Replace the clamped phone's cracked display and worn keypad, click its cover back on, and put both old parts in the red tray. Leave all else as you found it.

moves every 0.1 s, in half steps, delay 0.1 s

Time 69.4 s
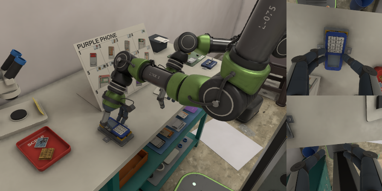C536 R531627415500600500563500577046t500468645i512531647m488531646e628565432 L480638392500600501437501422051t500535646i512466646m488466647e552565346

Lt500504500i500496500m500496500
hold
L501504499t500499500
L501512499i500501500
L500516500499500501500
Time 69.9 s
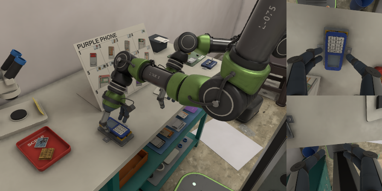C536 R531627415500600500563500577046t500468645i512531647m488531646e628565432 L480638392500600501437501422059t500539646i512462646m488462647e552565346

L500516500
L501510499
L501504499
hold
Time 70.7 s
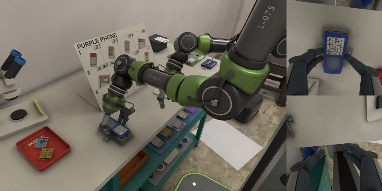C536 R531627415500600500563500577046t500468645i512531647m488531646e628565432 L480641392500600500437500422051t500534646i512467646m488466647e551565346

Lt500495500i500501500m500505500
Lt500492498i500506499m500506499
Lt500474491i500520495m500520495
Lt500459480i500534488m500533488
Lt500456476i500538485m500538485
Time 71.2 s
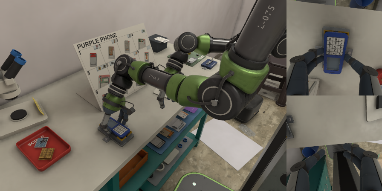C536 R531627415500600500563500577046t500468645i512531647m488531646e628565432 L480641392500600500437500422045t500530645i512468646m488468647e551565346

Li500539485m500539485
Lm500539484
Li500540484
Lt500458478
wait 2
L501506499503500497500
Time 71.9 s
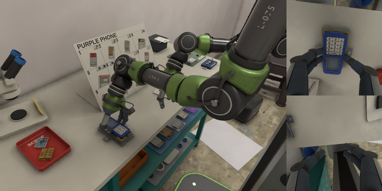C536 R531627415500600500563500577046t500468645i512531647m488531646e628565432 L480641391500600500437500422044t500529644i512468646m488468646e551565346

L500514497506498494500
L500520497506498494500
L501524499
L501526499
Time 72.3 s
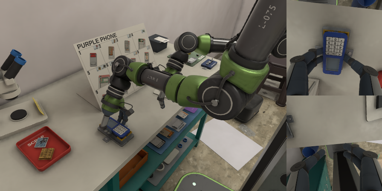C536 R531627415500600500563500577046t500468645i512531647m488531646e628565432 L480642391502600503438504422044t500529644i512468646m488468646e551565347

L501522499t500458477i500538485m500538485
L501514499
L501506499
L501498499
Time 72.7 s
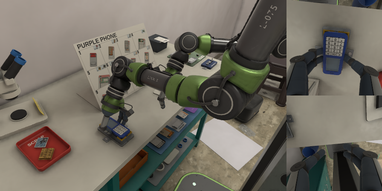C536 R531627415500600500563500577046t500468645i512531647m488531646e628565432 L480642391503600503438504422044t500529643i512468646m488468646e551565346

L501494499
L501492499
hold
hold
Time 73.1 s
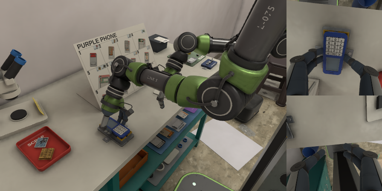C536 R531627415500600500563500577046t500468645i512531647m488531646e628565432 L480642391503600503438504422044t500529643i512468646m488468646e551565346

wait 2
L501496499t500476492i500520495m500520495
Lt500501500i500501500m500501500
Lt500502500i500499500m500499500
Lt500502500i500498500m500498500
L501490499t500503500i500497500m500497500
L501480499t500508501i500493500m500493500
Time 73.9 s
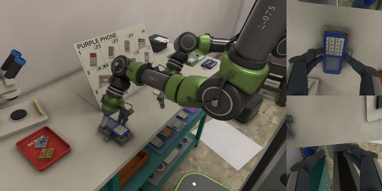C536 R531627415500600500563500577046t500468645i512531647m488531646e628565432 L480641391503600503438504422050t500532644i512465647m488465647e551565346

L503460500499500501500t500518501i500485500m500485500
L503442500497502503500t500519501i500484500m500484500
L503430500496502504500t500514501
L503430500
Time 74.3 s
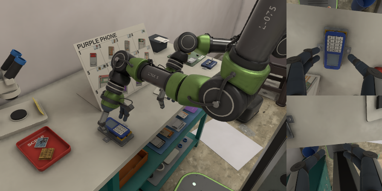C536 R531627415500600500563500577046t500468645i512531647m488531646e628565432 L480636391502600502438503422077t500547645i512453647m488452647e552565345

L503442500
L503458500499500501500
L501476499
hold
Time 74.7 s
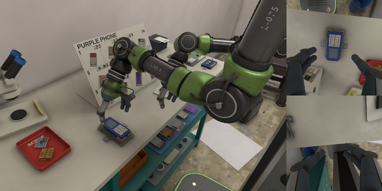C536 R531627415500600500563500577046t500468645i512531647m488531646e628565432 L480625391500600501437501422090t500554646i512447647m488447647e553565344

L501496499
hold
hold
hold
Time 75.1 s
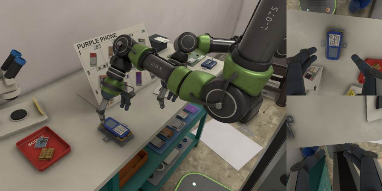C536 R531627415500600500563500577046t500468645i512531647m488531646e628565432 L480624391500600500437500422090t500554646i512447647m488447647e553565345

hold
hold
hold
hold
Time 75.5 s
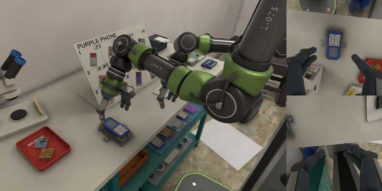C536 R531627415500600500563500577046t500468645i512531647m488531646e628565432 L480624391500600500437500422090t500554646i512447647m488447647e553565345

hold
hold
hold
hold
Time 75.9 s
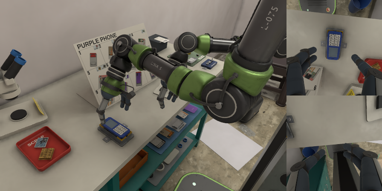C536 R531627415500600500563500577046t500468645i512531647m488531646e628565432 L480624391500600500437500422090t500554646i512447647m488447647e553565345

done
